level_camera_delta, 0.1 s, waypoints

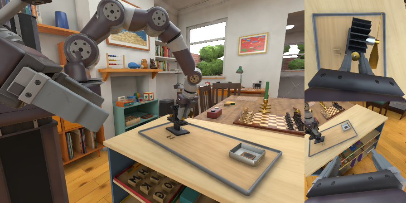R -92 49 222, 73 62 30, 36 3 -93, 94. L 152 218 731, -16 93 34, 91 0 40, 24. Base. Camera 326, -1 18 98, 100 3 0

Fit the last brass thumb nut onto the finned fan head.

R500500500500500500500 L500503500500501500498 B500500500
